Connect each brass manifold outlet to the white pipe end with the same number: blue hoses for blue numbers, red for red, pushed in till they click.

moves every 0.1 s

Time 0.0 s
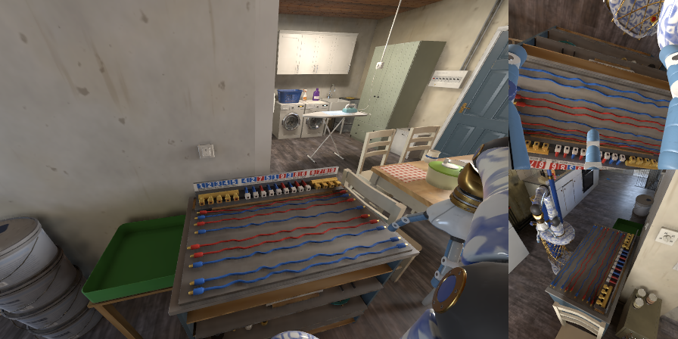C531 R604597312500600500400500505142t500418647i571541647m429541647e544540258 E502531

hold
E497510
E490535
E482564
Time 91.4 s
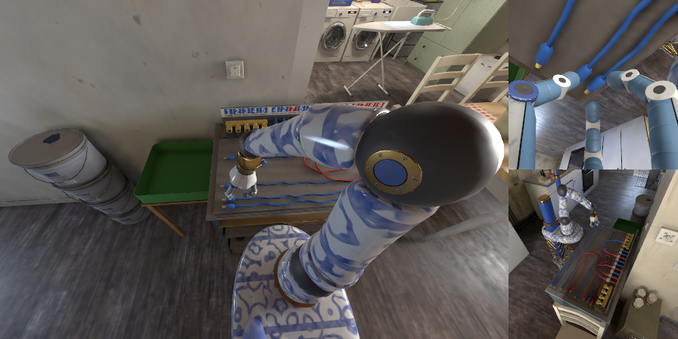C554 R482643325478598499521503402035t500474647i522512646m477513646e537532276 E496553

R486510479e506501507
R494505491
hold
hold
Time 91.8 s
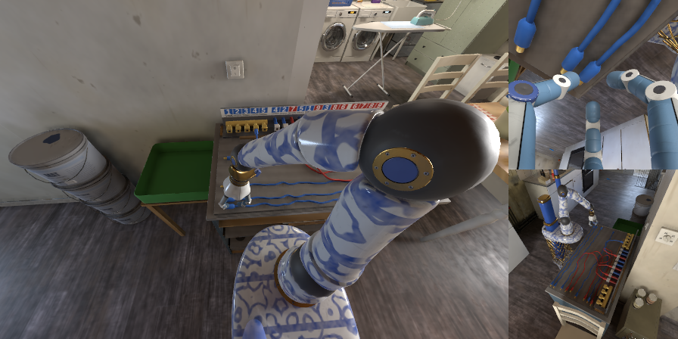C554 R478646320478598499521503402035t500474647i522512646m477513646e538533277 E496553

hold
R496507497e500502509
R492516495e500504520
R491522495
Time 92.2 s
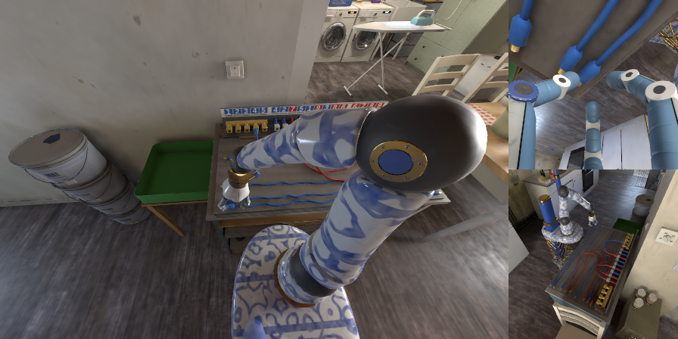C554 R477649319478597498521503402035t500474647i522512646m477513646e538534281 E496553

R494523498
R497519501
R499513502
R500506501
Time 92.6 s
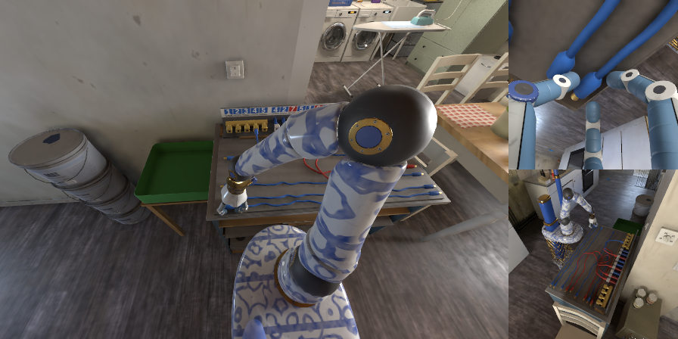C554 R475657318478597498521503402035t500475646i522512646m477513646e537536291 E496553

R500503501i501501501
hold
hold
Ri503501503
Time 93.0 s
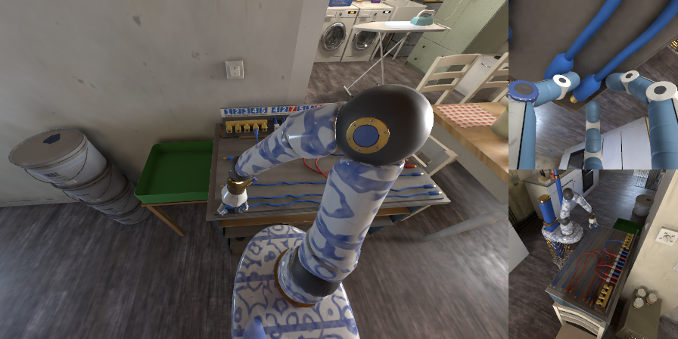C554 R475657319478598498521503402034t500475646i520513645m477513646e536536291 E496553

Rt500502500m502499500
Rt500505500i499499502m504498500
R499503500i499498501
Rt500505500i498498501m504498500
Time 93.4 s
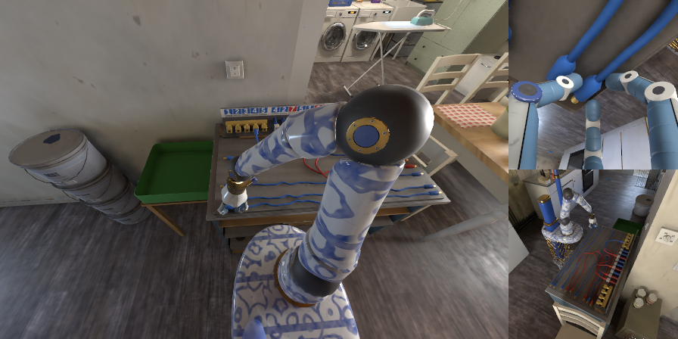C554 R475657319479598498521503402029t500479647i520512645m480511646e536536291 E496553

R498504501t500505500m504498500
R498504501t500505500m504498500
R498505501t500499500m499500500
Rm499500500
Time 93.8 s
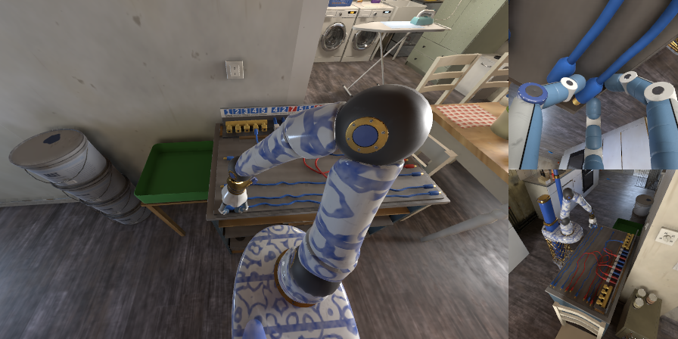C554 R476657319479598498521503402026t500481647i518512644m482511647e536536291 E496553

hold
R497505501t500501499i504501502m501499499
Rt500517492i485490493m520488489
Rt500532480i467480476m538478469
Rt500541467i457474456m544473449
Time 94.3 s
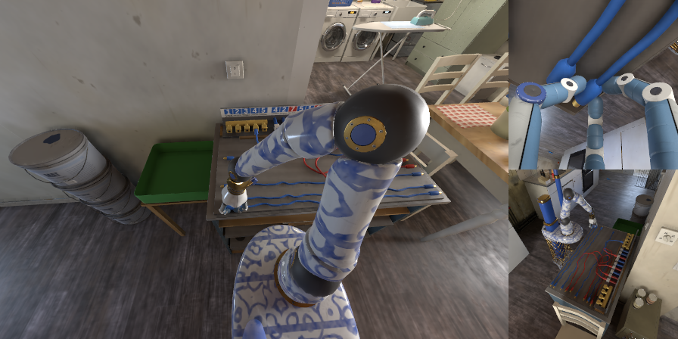C554 R475658319479598498521503402015t500483645i513510642m492511643e536537292 E496553

Ri462475459m537473455
Ri465475461m529473461
Ri464476461
R499495499
